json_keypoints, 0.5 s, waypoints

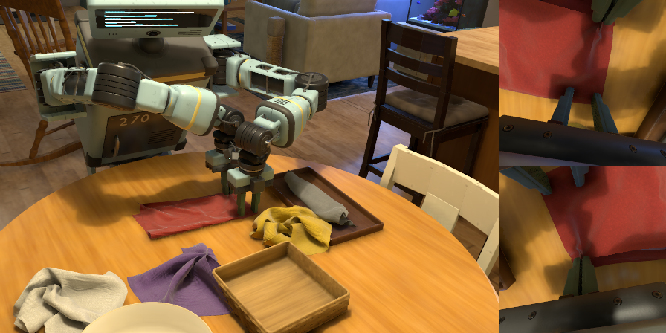R 410 110 14, 6 1 -100, 0 -100 -1, 2. L 522 110 14, -4 0 -100, 0 100 0, 30. Base. Camera 1450 -469 717, -75 47 -47, 51 86 5
{"right": {"points": [402.3, 108.6, 133.8, 409.8, 120.6, 14.1, 409.8, 98.5, 13.9]}, "left": {"points": [526.8, 110.1, 134.0, 521.6, 134.7, 14.1, 521.5, 84.9, 14.2]}, "base": [0.0, 0.0, 0.000]}

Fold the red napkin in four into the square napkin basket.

{"right": {"points": [402.6, 108.3, 130.8, 409.7, 120.2, 11.1, 409.8, 97.3, 11.0]}, "left": {"points": [527.4, 111.0, 130.0, 521.7, 131.4, 9.9, 521.6, 88.8, 10.3]}, "base": [0.0, -0.2, 0.000]}
